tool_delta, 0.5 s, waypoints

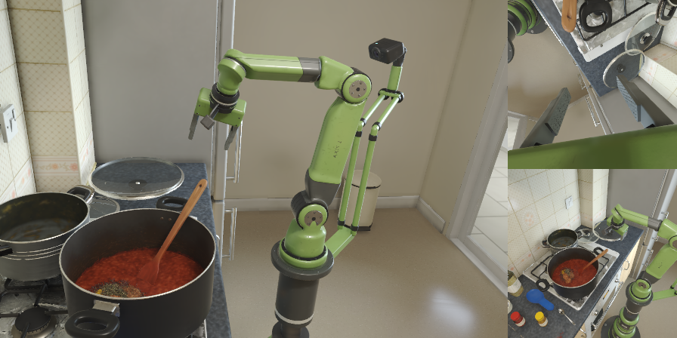R -82 403 1016, -24 89 39, -97 -25 -2, 82. Camera 745, 3 42 91, 100 -7 0

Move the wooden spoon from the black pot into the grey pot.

R529495509510529528490
